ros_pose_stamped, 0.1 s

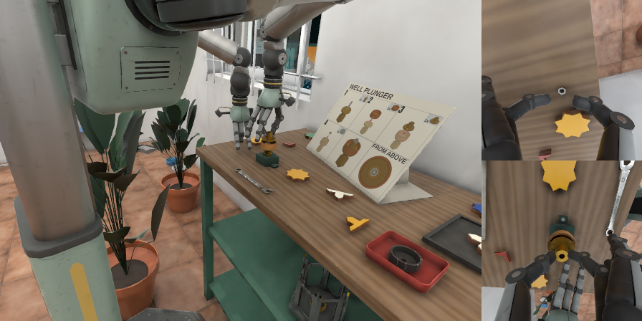R 518 27 119, 1 -1 -100, -100 1 -1, 16, tips 0 -18 144, 23 78 145, 0 16 146, -23 79 145. L 539 209 26, 0 0 -100, 49 87 0, 30, tips 0 25 129, 23 -102 129, 0 -23 131, -23 -100 131. Base. Camera -138 -559 401, 61 68 -41, 75 -66 4
right_pose: {position: {x: 0.5178, y: 0.0269, z: 0.1187}, orientation: {x: -0.703, y: 0.711, z: -0.006, w: 0.002}}
right_gripper: {position: 0.0162}
right_thumb: {thumb_x: 0.0000, thumb_y: -0.0176, thumb_z: 0.1444}
right_index: {index_x: 0.0230, index_y: 0.0781, index_z: 0.1455}
right_middle: {middle_x: 0.0000, middle_y: 0.0162, middle_z: 0.1461}
right_ring: {ring_x: -0.0230, ring_y: 0.0785, ring_z: 0.1447}
left_pose: {position: {x: 0.5393, y: 0.2085, z: 0.0257}, orientation: {x: 0.255, y: 0.967, z: -0.001, w: 0.000}}
left_gripper: {position: 0.0302}
left_thumb: {thumb_x: 0.0000, thumb_y: 0.0249, thumb_z: 0.1291}
left_index: {index_x: 0.0230, index_y: -0.1022, index_z: 0.1294}
left_middle: {middle_x: 0.0000, middle_y: -0.0230, middle_z: 0.1306}
left_ring: {ring_x: -0.0230, ring_y: -0.1002, ring_z: 0.1314}
base: {forward: 0.0000, left: 0.0000, turn_left: 0.000}

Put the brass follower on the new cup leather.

right_pose: {position: {x: 0.5180, y: 0.0269, z: 0.1139}, orientation: {x: -0.703, y: 0.711, z: -0.006, w: 0.002}}
right_gripper: {position: 0.0016}
right_thumb: {thumb_x: 0.0000, thumb_y: -0.0093, thumb_z: 0.1419}
right_middle: {middle_x: 0.0000, middle_y: 0.0042, middle_z: 0.1417}
right_ring: {ring_x: -0.0230, ring_y: 0.0786, ring_z: 0.1446}
left_gripper: {position: 0.0298}
left_thumb: {thumb_x: 0.0000, thumb_y: 0.0245, thumb_z: 0.1290}
left_index: {index_x: 0.0230, index_y: -0.1029, index_z: 0.1295}
left_middle: {middle_x: 0.0000, middle_y: -0.0223, middle_z: 0.1306}
left_ring: {ring_x: -0.0230, ring_y: -0.1032, ring_z: 0.1285}
base: {forward: 0.0001, left: 0.0000, turn_left: 0.000}
